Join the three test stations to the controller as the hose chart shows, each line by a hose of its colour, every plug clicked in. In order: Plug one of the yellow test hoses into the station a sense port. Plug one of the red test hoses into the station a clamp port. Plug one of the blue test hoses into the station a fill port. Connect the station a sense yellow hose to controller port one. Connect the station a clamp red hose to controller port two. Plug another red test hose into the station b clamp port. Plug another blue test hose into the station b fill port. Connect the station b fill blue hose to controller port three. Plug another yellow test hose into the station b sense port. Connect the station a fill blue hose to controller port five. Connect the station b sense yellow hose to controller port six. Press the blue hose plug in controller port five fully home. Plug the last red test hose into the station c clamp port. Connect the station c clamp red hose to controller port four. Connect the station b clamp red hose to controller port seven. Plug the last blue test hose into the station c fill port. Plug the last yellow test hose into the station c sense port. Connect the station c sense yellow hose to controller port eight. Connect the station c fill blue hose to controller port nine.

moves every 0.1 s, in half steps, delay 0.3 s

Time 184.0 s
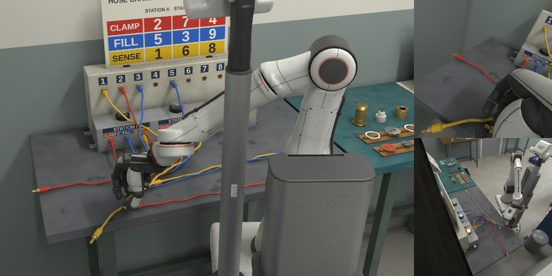C529 R447722549474595485448499585012t524543655i525590656m509562605r486557594l470555585e571604524

hold
R501500502
R503500503
hold
R501500502
hold
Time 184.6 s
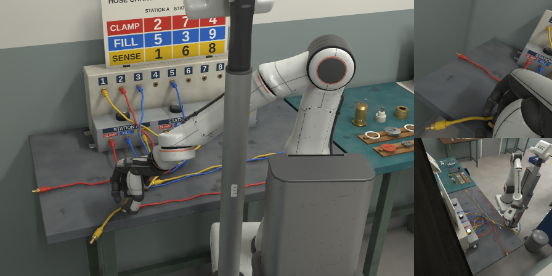C529 R447723549473595484447499585012t524543655i525590656m509562605r486557594l470555585e570604524

hold
R491510505
R479522510t500501499i500499500
R479530510
R485530508500500500500t500502500
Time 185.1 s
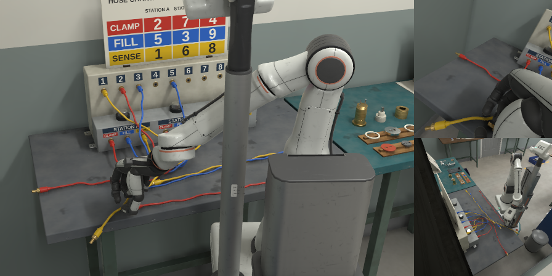C529 R447723549473595484447499585012t524543655i525590656m509562605r486557594l470555585e569604524

R493526504t500503499i500498499m500500499r500500499l500500499
R498520501t500501500i500499500m499500500r499500500l501500500
R503510500t500501499i500498499m500500499r500500499l500500499
Rt501503499i501496499m500500496r500500496l500501497
Rt500499501i500500501m500500501r500500501l500500501
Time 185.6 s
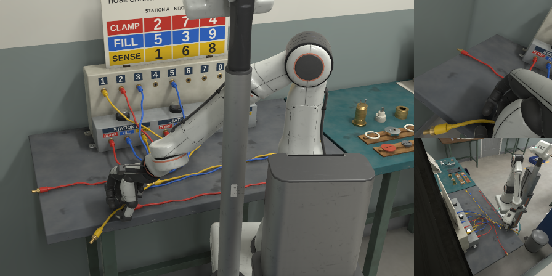C529 R442731551474595484447500585009t524545654i525589656m509562605r486557594l470555584e558603525

Rt500501501i500499501r500500502
Rt500503501i500496501
Rt500504500
Rt500504500i501495500
Rt500503500i501495500
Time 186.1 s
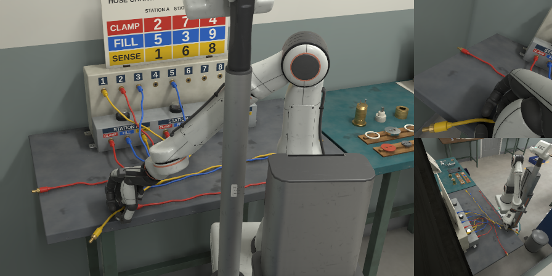C529 R442732551474595484447499585007t525546654i525588657m509561605r486557594l470555584e557603525

Rt500503500i501495500
Rt500503500i500495500
Rt500503500i500495500
Rt499504500i500494499
Rt500505500i501494499
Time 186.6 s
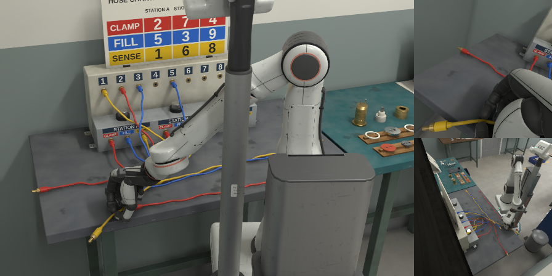C529 R442732551474595484447499585000t525552655i526580657m509561606r486557594l470555585e557603525

Ri500497499
Rt501508496i502491495m500500498r500500498l501500498
Rt501516491i503483490m500500495r500500496l501500496
Rt503523487i505477485r500500496
R501498502m500500495r500500496l501501496
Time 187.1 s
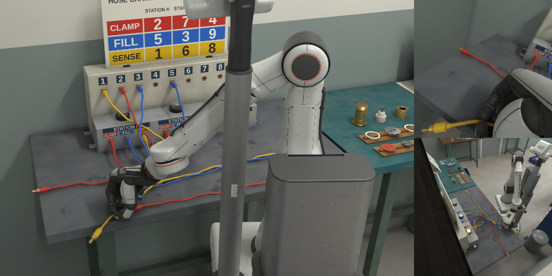C529 R442732551473595484447499585000t525554656i526577658m509561605r486557594l470555585e557603525

R501488502t502520489i503481488m500500495r500500496l501501496
R501478502t501516492i503485491r500500496
R497472505500502500500t501512494i502489494m500500496r500501496l500501497
R489474512500504500500t501510495i502491495m500500496r500501496l500501497
R477484525500508500500i502490494m500500496r500501496l500501497
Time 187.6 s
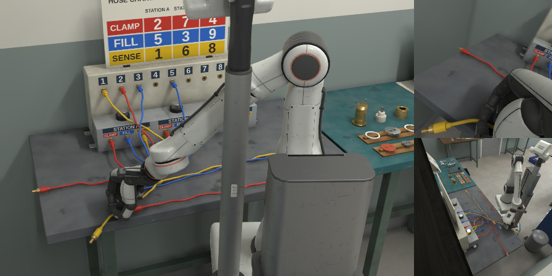C529 R442732551474595484447499585000t525556655i527573656m509562598r486557588l470556579e557603525

R468496536500514500500t501513493i503488493m500500496r499501496l500501497
R463502540498516501500t501511494i502490494m500501497l500501497
R465504539500514500500t500512494i500489493r499502498l500501498
R478512527501510502500t499514493i497488493m500502498l500501499
R492518512t501516491i500485490r500502499
